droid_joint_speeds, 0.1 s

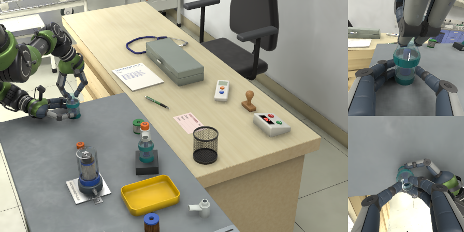R joints -47 22 63 -30 -67 -117, 477 147 91, -10 2 -99, -98 14 10, 10, tips 0 -15 144, 12 13 146, -12 13 146. L joints 23 2 39 82 -85 -40, 468 149 23, 85 -49 -21, -50 -87 0, 36, tips 0 26 144, 12 -28 147, -12 -27 147. Torso joints 782. Camera -187 -1314 976, 51 67 -53, 79 -61 -1

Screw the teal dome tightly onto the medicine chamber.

[-0.02, 0.29, -0.45, -0.01, -0.83, 1.55, 1.00, 0.000, 0.000, 0.000, 0.000, 0.000, 0.000, 0.000, 0.000, 0.000, 0.00, 0.00, 0.00, 0.00, 0.00, 0.00, 0.83, 0.000, 0.000, 0.000, 0.000, 0.000, 0.000, 0.000, 0.000, 0.000, 0.000]
